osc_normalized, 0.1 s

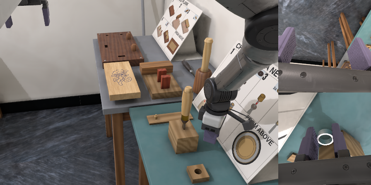R 222 -593 55, 0 -1 -100, -77 64 -1, 27. L 443 -70 387, 0 0 -100, 0 -100 0, 94. Camera -376 -237 623, 83 -17 -53, -19 -98 0

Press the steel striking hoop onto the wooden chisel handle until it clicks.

[-0.001, -0.001, 0.136, 0.000, 0.000, 0.000, 0.99, 0.000, 0.000, 0.000, 0.000, 0.000, 0.000, -1.00]
